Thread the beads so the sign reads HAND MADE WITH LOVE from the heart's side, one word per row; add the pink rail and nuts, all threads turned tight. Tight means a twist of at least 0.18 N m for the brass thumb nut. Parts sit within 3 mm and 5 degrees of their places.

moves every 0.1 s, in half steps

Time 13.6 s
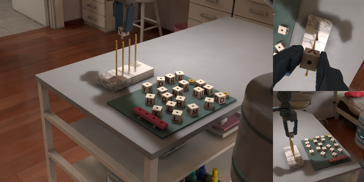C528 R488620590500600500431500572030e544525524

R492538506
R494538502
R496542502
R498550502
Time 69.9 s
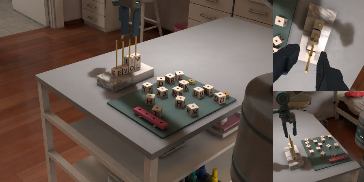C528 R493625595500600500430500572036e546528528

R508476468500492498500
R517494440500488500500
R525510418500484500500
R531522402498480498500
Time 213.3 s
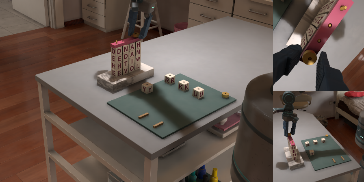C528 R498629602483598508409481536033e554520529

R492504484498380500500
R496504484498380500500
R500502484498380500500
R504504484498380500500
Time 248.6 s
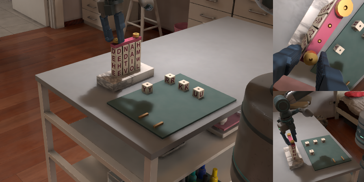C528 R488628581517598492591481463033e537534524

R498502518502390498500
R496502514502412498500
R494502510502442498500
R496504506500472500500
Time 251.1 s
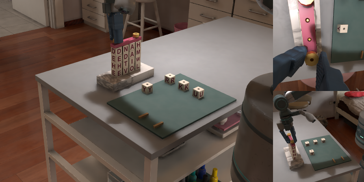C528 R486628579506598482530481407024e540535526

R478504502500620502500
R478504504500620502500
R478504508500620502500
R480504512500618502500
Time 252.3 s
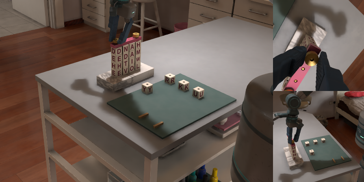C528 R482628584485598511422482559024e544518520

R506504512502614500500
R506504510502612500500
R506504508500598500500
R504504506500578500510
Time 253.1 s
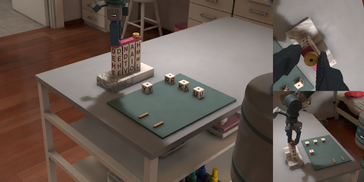C528 R484629586501598519506481598033e541520518

R498502504
R496502506500496500500
R494504506500478500500
R490504504500456500500
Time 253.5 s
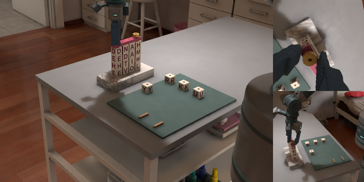C528 R484629587499598519496481598033e541520518

R486504500500428498500
R484504498500404498500
R482502496500388500500
R484502492500384500500
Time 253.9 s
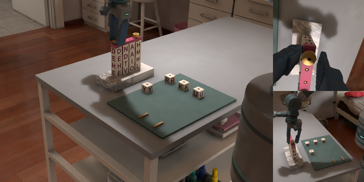C528 R481628586488598515434481573033e543519519

R486502488498384500500
R488504486498384500500
R490504486498382500500
R494504484498380500500
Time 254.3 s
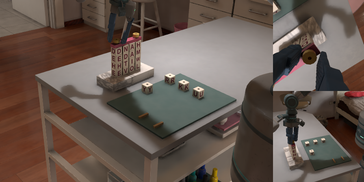C528 R480628583482598501402482500033e545520522

R498504482498380500500
R504504484498378500500
R506504486498378500500
R510504490498378500500
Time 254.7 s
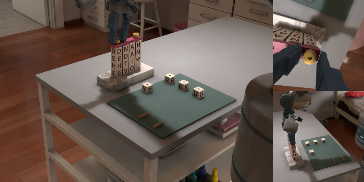C528 R481628579487598486436481425033e544525525

R512504492498378498500
R514504494498378498500
R514504498498378498500
R514504502500380498500
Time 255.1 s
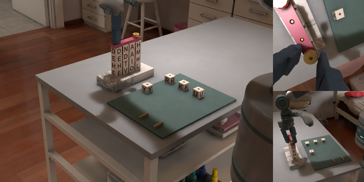C528 R485628578502598481516481403033e541532526

R514504506500380498500
R512502510500378498500
R510504514500378498500
R506504518502378498500
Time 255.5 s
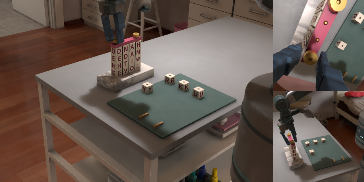C528 R488628580515598490585482450033e538535525

R502504518502378498500
R498502518502378498500
R496502518502390498500
R494502516502414498500
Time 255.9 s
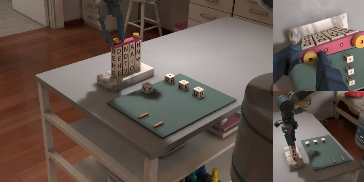C528 R489628584518598505594482527033e537531522

R494504510502442498500
hold
R496502502502494500500
R496502502500500500500
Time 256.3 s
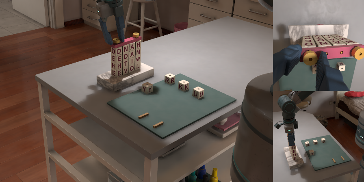C528 R488628584517598509588481544033e537529520

hold
R496504502
hold
R492504500500498500500
R490504500500496500481
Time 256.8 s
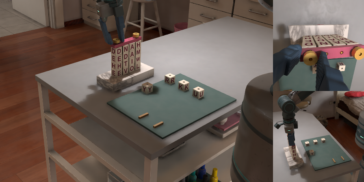C528 R488628584517598508588481544033e537529520

hold
hold
hold
R496504502500510500500
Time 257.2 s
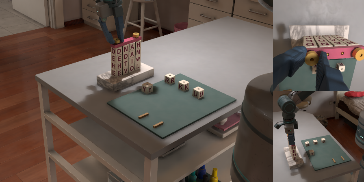C528 R488628584517598509587481546024e537529520

R496504498500534500500
R498504494500564500500
R496504492500592500500
R494504488500612502500
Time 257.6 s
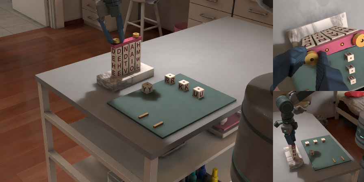C528 R488628583519598501598481507024e536533522

R492506488500620502500
R488506488500622502500
R486506490498622500500
R482506492498622502500
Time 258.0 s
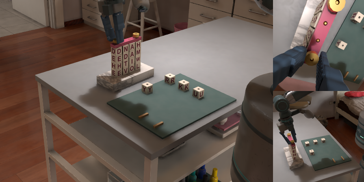C528 R487628580514598487569481430024e538536525

R480506494500620502500
R480506498500620502500
R478506502500622502500
R478506504500622502500
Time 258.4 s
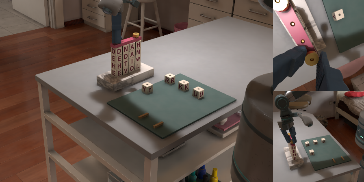C528 R485628579499598481492481402024e541533527

R478506508500622502500
R480506512500620502500
R482504514500620502500
R486506516502620502500
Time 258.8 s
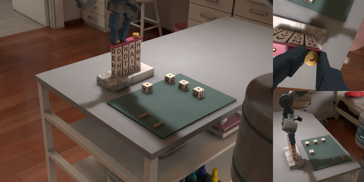C528 R482628580486598488421482442024e544526525

R488506518502622502500
R492506518502620502500
R496504518502618502500
R498504516502616502500
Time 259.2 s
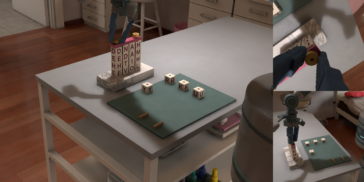C528 R481629583482598503404482522024e545520522

R500504516502614502500
R502504514502614502500
R506504512502616502500
R506504510502616500500
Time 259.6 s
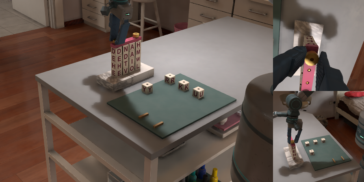C528 R483629585490598516450482585024e543518519

R508504508500618500500
R508504504500614500500
R506504502502594500500
R504504502502568500510
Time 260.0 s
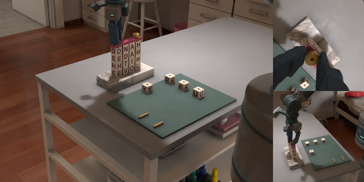C528 R485629586504598518524481595024e540522518

R500504502500536500509
R496504502500514498500
hold
hold
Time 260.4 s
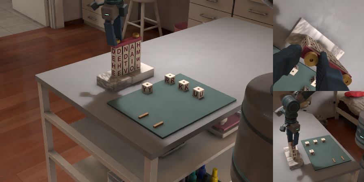C528 R486629586508598517539481590033e539523518

R498504504500496500500
R498504506500490500500
R496504508500470500500
R490504506500446500500
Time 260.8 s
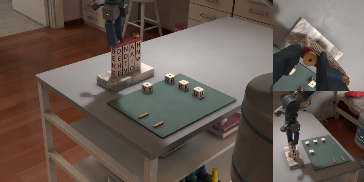C528 R486629587506598518531481593033e539523518

R484502504500414500500
R480502500500392500500
R480502498500382500500
R482504496500382500500
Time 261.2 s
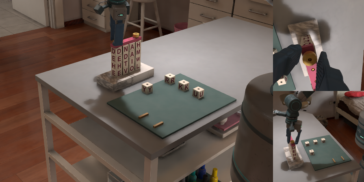C528 R483629586494598517463481591033e542519518

R482504494500384502500
R484504488500384502500
R488502486500384500500
R492502486498384500500
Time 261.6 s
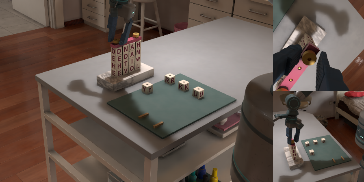C528 R480629584483598507408481534033e545519521

R494504484498382500500
R496506484498380500500
R502504484498378500500
R506502486498378500500
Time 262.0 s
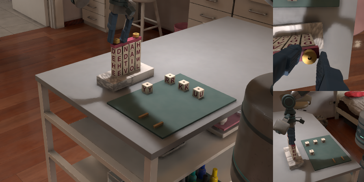C528 R480629581483598492414481453033e544524524

R510504488498378498500
R512504490498378498500
R512506494498378498500
R514504498498380498500
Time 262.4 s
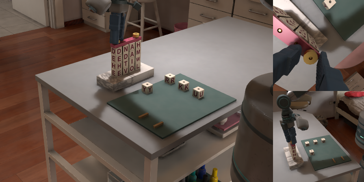C528 R483629578496598482481481404033e542531526

R514504502500380498500
R514504506500378498500
R512504510500378498500
R510504512500378498500
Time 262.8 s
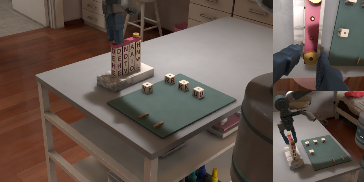C528 R487629579511598485561481423033e539535526

R508502516502378498500
R504502518502380498500
R500502516502398498500
R498504512502424498500
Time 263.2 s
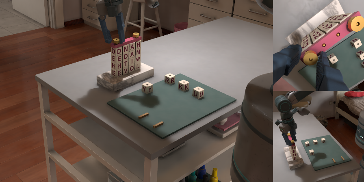C528 R489629582518598498598482492033e537533523

R496502508502456498500
hold
hold
hold
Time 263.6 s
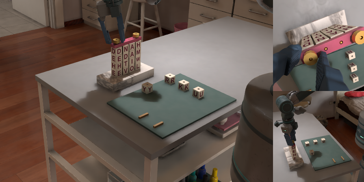C528 R489629583519598502598481511033e537531522

hold
R494504502500496500500
R492504504500494500481
R492504502
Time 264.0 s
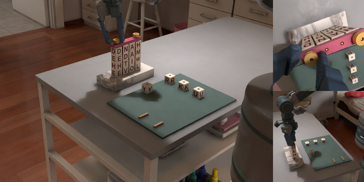C528 R488629583519598503597481514033e537531522

R494504502500498500500
hold
hold
hold
R496502502500504500500
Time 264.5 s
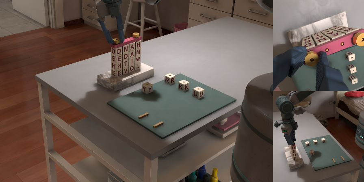C528 R488629583519598503597481514024e537532521

R496502498500524500500
R496504496500550500500
R494504492498584500500
R492504490498608500500
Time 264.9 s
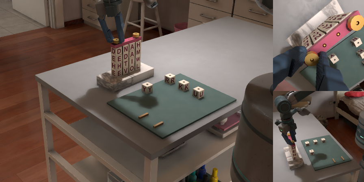C528 R488629582518598495594481472024e537534523

R488504490500620500500
R486504490500620500500
R482504492500622502500
R480504496500622502500
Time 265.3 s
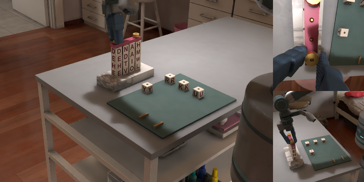C528 R486629579508598483539481410024e539536526

R480504500500622502500
R478504502500620502500
R478504506500622502500
R480504510500622502500
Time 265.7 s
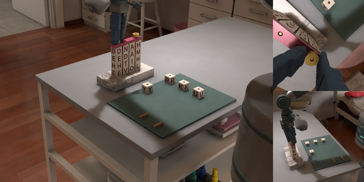C528 R483629579493598483456481412024e542531527

R482504512500622502500
R484504516502620502500
R486504518502620502500
R490504518502620502500
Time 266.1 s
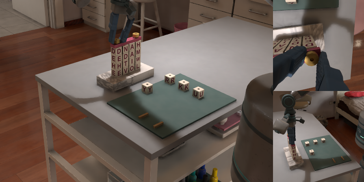C528 R481629581482598494405481477024e545523524

R494504518502620502500
R498504518502618502500
R500504518502614500500
R502502516502610500500
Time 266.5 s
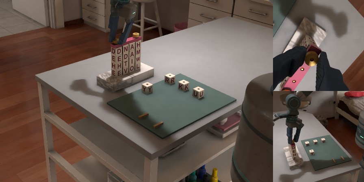C528 R482629584484598510419482555024e545519521

R504502514502610500500
R506502512502610500500
R506502510502600500500
R504504506502582500500
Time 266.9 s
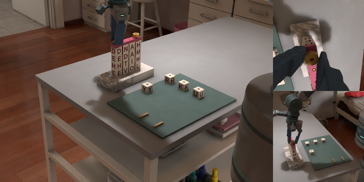C528 R484629586495598518476481595025e542519518

R502504504502556500500
hold
R498504504500506498500
hold
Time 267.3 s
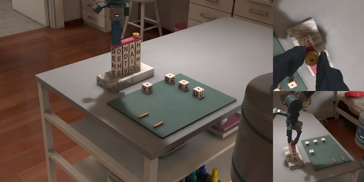C528 R484629586499598519493481598024e541520518

hold
hold
R496504504500500500510
R496504504500500500506
hold
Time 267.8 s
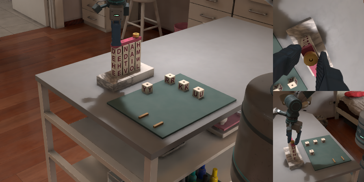C528 R484629586499598519494481598034e541520518

hold
R496504500500488500500
R492504502500466500500
R490504502500440500500
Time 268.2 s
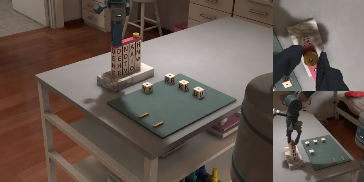C528 R483629586496598518478481596030e542519518

R486502500500414498500
R484502496500398500500
R484502492500390500500
R486504490500390500500
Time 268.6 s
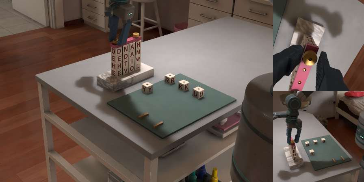C528 R481629585485598511420481557030e544518520

R488504488500390500500
R492504486498392500500
R496504486498392500500
R498504488498402502500
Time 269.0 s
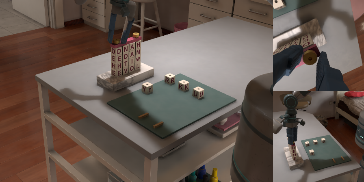C528 R480629582482598498403482486030e545521522

R498504490498422500500
R498504494498450500497
R496510498
R498512500
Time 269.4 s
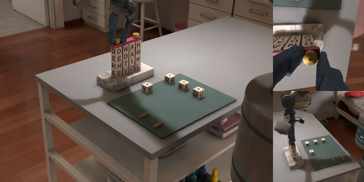C528 R481629581483598492411481458028e545524524

R498510502500500500500
R498510502500500500486
hold
R494510500
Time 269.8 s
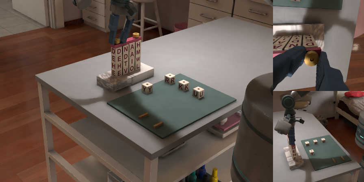C528 R481630581483598492412481457025e545524524

hold
R494510500500508500500
R492508502500522500500
R492508504500534500500
R492508504498540500500
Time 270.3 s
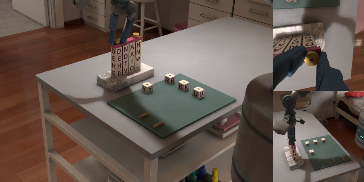C528 R481630582482598495407482469025e545523524

R492508504498538502500
R492508504500534502500
R492508504500524502500
hold
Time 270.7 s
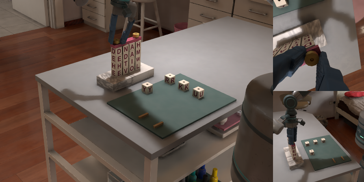C528 R481630582482598498402482490025e545522523

hold
hold
R492506500500502502510
R490502500500502502504
R492502500500500502500
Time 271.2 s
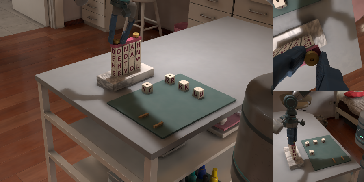C528 R480630582481598499402481492028e545521523

R492504500500498502500
R498506500
hold
hold
R498506500498500500486
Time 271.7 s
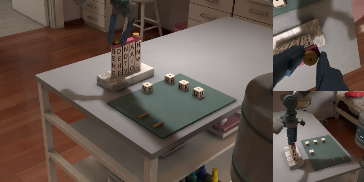C528 R480630582481598499402481491028e545521523

hold
hold
hold
hold
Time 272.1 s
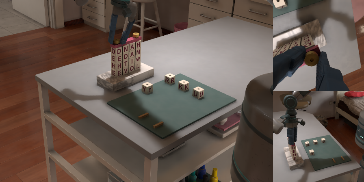C528 R481630582481598498402481491025e545521523

hold
R494504502500502500500
R494504502500504500500
R492504502500508500500
R492504502500510500500
